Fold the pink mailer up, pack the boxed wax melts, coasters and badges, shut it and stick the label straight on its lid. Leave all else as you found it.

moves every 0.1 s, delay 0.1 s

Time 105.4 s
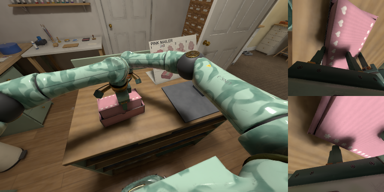C547 R465608362469595495469485406000e540541323 L474596328493599515460484590065e415543283 E482547

L503506493495499497500
R502497501500499500500 L505510489491499495500
R510483511500495500500 L504512490489499495500
R521468522500491500500 L502511494490500496500
R535460525500492500500 L501508497494500497500
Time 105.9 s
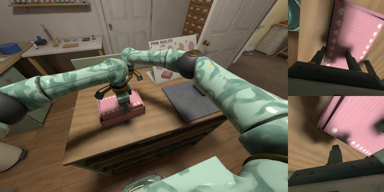C547 R470602366470595493476485404000e541539324 L475600325499600502459498591064e415546283 E482547

R545461522 L501506498
R553471522503498500500
R557483524506498500500e543487503
R560494525508497499500
R561499525510495499500
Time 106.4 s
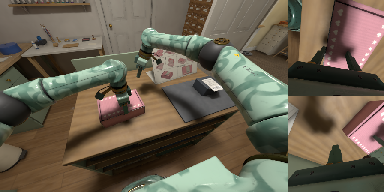C547 R498589379471596499482493402000e561532325 L475601325500600501458499591064e415547282 E482547

R562501523511495499500
R563501521511495499524
R565501518512495499500e548503488
R565500515512495500500e548502484
R565499512513495500500e548504480
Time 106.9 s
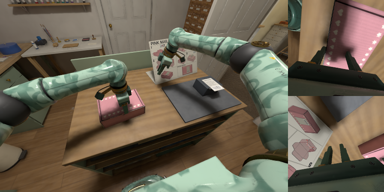C547 R532589389471594516491514401024e587534320 L475601325500600501458500591064e415546282 E482547

R564499509513495499500e544505479
R563499504513494499500e544506474
R561498501513494500500e543506470
R560498497513495500500
R558498493512495499500
